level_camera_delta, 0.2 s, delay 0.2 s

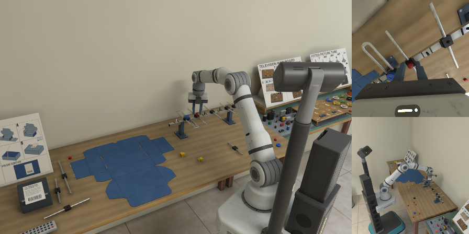R 143 873 1593, 0 100 0, 100 0 0, 28. Base. Camera 1003, 1 49 87, 100 -2 0

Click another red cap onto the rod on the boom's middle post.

R502485498 B500500500
